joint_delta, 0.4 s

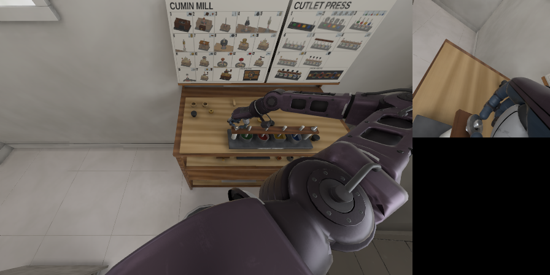R joints 92 95 -117 114 100 -34 -33, 367 -340 115, 0 0 -100, 76 65 0, 10, tips 14 22 90, 15 53 92, 6 37 56, -8 35 51, -18 34 46. Torso joints 762. Base. Head -30 57. Camera 110 -38 610, 47 -27 -84, -50 -87 0

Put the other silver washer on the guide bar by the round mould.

R485488486489504529488497t501502500i501497499m500500501l500500500 B500500500
